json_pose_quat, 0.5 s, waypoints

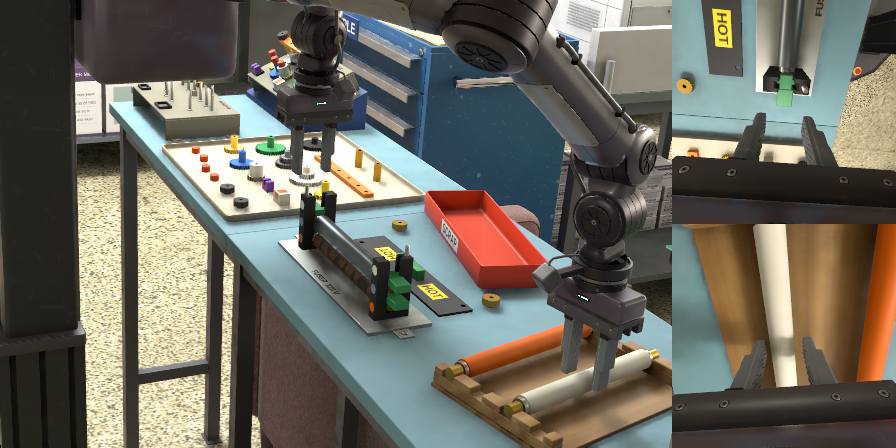R 485 -403 42, 1 0 -100, -21 98 0, 39. L 356 157 132, 0 0 -100, -100 0 0, 38. Base. Camera -332 -1357 706, 41 83 -37, 91 -41 6
{"right": {"position": [0.485, -0.403, 0.042], "rotation": [0.003, -0.106, 0.994, 0.000], "gripper": 0.039}, "left": {"position": [0.356, 0.157, 0.132], "rotation": [0.000, -0.706, 0.708, 0.000], "gripper": 0.038}, "base": [0.000, 0.000, 0.000]}

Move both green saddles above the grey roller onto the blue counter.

{"right": {"position": [0.471, -0.375, 0.129], "rotation": [-0.002, -0.063, 0.998, -0.001]}, "left": {"position": [0.355, 0.146, 0.080], "rotation": [0.000, -0.706, 0.708, -0.001]}}
